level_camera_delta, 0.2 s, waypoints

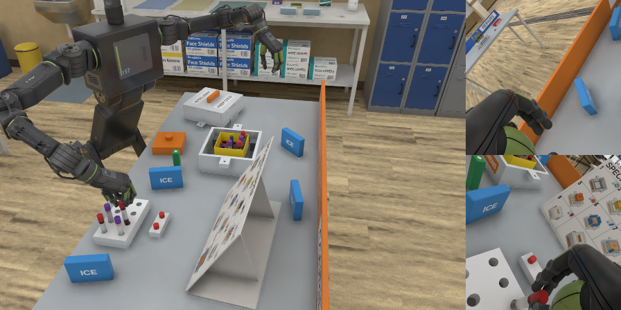R -343 740 836, 0 100 0, 95 -1 33, 10, tips 16 32 125, 23 56 125, 6 58 126, -10 41 57, -21 41 52. L 144 569 1456, 0 100 0, -77 0 64, 30, tips 15 -24 125, 23 -69 126, 6 -69 125, -10 -40 66, -22 -39 59. Base. Camera 865, -1 57 82, 100 1 0

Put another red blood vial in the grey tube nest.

R506467508499499500490t500509498i499496499m500494498r500501499l501500500 L500500500500500500501t500500500m500500500l500500500 B500500500
